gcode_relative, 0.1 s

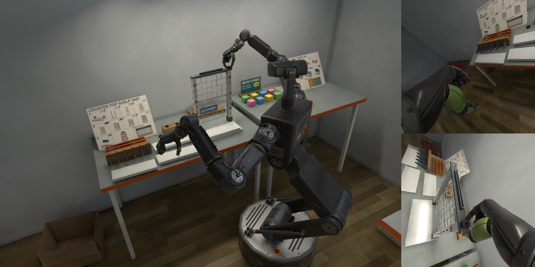R 551 -300 1193, 0 0 -100, 90 43 0, 9, tips 15 31 125, 16 65 125, 6 45 71, -10 42 62, -22 41 55. L 378 503 1050, 9 2 -100, -96 -27 -9, 56, tips 15 -11 124, 21 -82 125, 4 -83 125, -13 -82 122, -27 -85 109. Base. Camera -404 1220 1798, 54 -65 -53, -80 -60 -7

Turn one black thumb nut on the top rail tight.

T1 G91 G1 X0.0 Y0.0 Z0.0 A0.0 B0.0 C0.0 S12.9
T1 M100 (thumb) 0.1 -2.1 0.1
T1 M100 (index) -0.4 2.6 0.2
T2 G91 G1 X0.0 Y0.0 Z0.0 A0.0 B0.0 C0.0 S56.7
